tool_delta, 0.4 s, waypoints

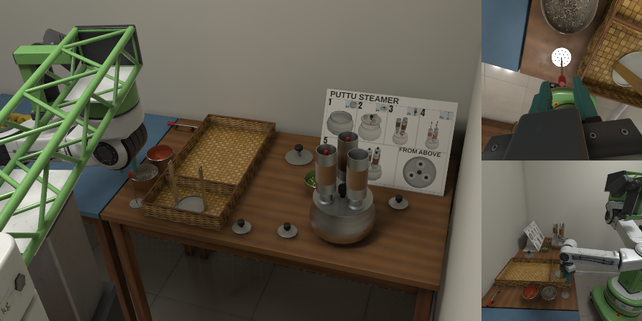R -454 1092 1510, 0 100 0, 99 0 16, 33. Base. Camera 1249, -5 59 81, 100 8 0

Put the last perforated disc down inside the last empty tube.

R499499528500500500467 B500500500
